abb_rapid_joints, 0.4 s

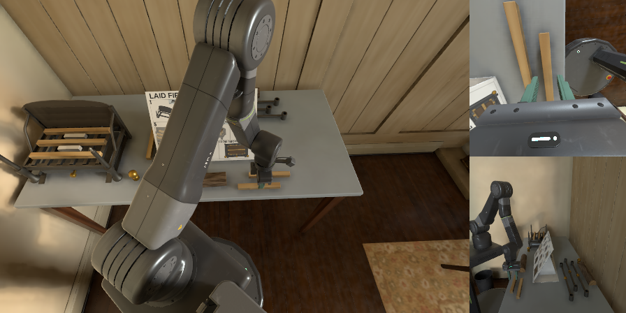R joints 84 57 102 0 21 55, 38 -422 56, 0 1 -100, -65 76 1, 36. Torso joints 520. Base. Camera -127 -59 809, 35 -43 -83, -78 -62 0
MoveAbsJ [84.1,57.4,101.6,0.1,21.3,55.1], vmax, fine, tool0;
g_MoveTo 36.4;
Set_torso [520.5];
Set_base [0.0,0.0,0.0];

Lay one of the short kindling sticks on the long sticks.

MoveAbsJ [84.3,63.2,99.9,0.1,17.0,54.9], vmax, fine, tool0;
